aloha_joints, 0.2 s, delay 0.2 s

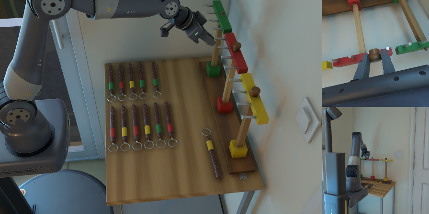R joints -18 34 70 -12 32 16, 688 178 343, 70 11 -71, -16 99 0, 27. Torso joints 536. Base. Camera 412 -746 1078, 8 65 -75, 99 -11 1
[-0.312, 0.585, 1.227, -0.204, 0.559, 0.279, 0.24, 0.536, 0.000, 0.000, 0.000]

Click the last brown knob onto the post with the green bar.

[-0.383, 0.747, 0.885, -0.027, 0.721, 0.039, 0.23, 0.536, 0.000, 0.000, 0.000]
